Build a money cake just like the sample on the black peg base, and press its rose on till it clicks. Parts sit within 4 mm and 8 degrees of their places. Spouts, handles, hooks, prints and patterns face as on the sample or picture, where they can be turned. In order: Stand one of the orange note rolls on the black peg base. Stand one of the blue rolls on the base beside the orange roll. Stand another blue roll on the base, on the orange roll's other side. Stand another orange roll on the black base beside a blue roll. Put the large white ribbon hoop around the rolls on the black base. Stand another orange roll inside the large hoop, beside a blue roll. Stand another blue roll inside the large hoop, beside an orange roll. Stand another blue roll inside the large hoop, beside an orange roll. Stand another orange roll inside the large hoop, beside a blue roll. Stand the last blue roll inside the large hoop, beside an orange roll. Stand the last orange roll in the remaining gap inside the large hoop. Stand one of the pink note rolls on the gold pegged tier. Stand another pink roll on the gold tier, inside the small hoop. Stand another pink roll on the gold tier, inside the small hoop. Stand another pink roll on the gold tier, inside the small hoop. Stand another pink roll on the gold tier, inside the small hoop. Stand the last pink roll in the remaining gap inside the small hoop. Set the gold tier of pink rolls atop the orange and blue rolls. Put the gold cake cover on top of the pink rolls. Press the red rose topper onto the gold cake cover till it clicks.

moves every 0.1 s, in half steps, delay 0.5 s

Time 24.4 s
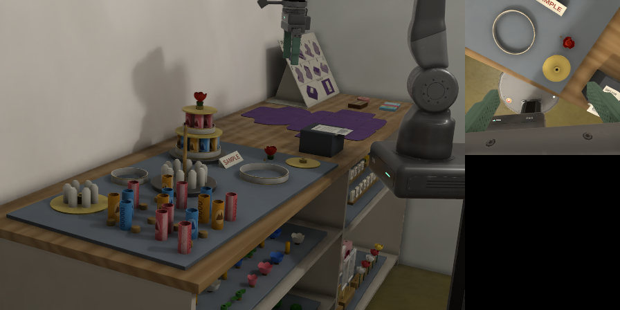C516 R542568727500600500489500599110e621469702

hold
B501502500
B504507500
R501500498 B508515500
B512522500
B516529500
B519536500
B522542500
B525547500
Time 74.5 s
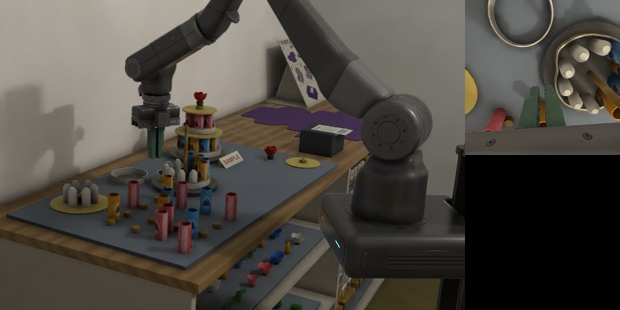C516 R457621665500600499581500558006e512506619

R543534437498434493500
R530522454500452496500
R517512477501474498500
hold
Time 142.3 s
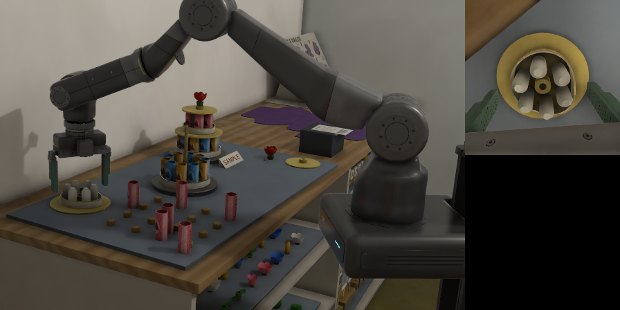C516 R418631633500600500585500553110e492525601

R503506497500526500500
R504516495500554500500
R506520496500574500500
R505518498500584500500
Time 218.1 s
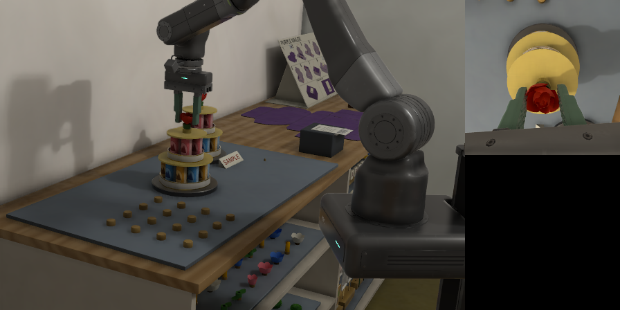C516 R476603675500600500406500535036e529492619

R538418467
R557440451
R557462449
R545476459
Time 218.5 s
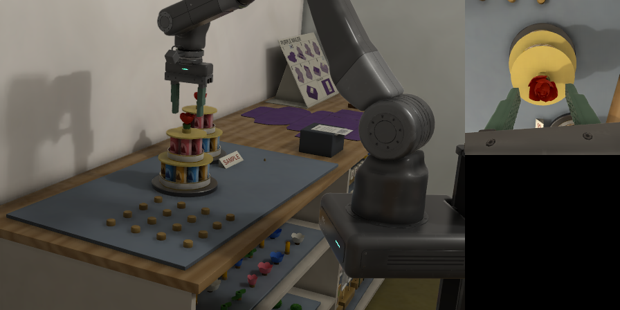C516 R476595675500600500406500535056e531490618

R525488477
hold
hold
hold
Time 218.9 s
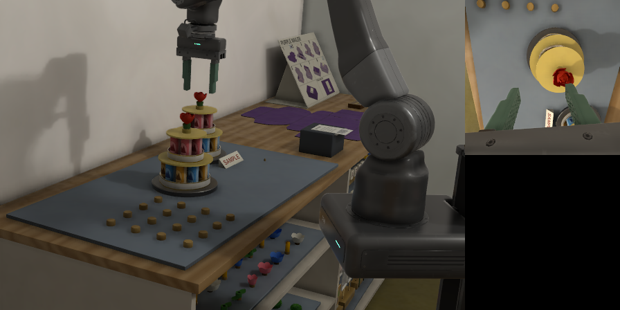C516 R486579666499600501406499535056e546479608

hold
hold
hold
hold
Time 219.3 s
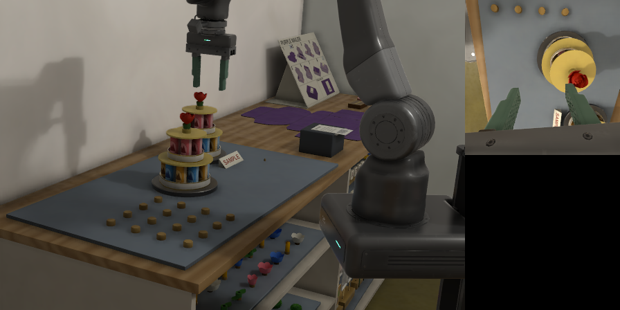C516 R489578664500600500406500535056e549477605

hold
hold
hold
hold
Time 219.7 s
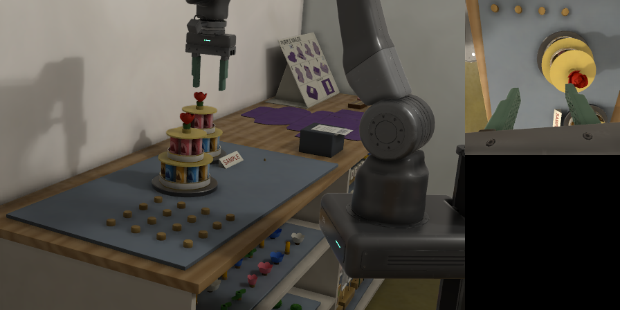C516 R489578664500600500406500535056e549477605

hold
hold
hold
hold
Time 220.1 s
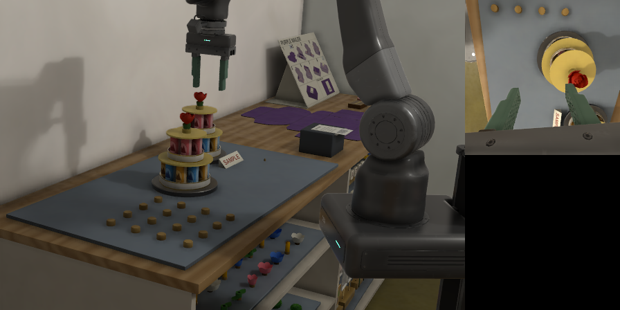C516 R489578664500600500406500535056e548477605

done
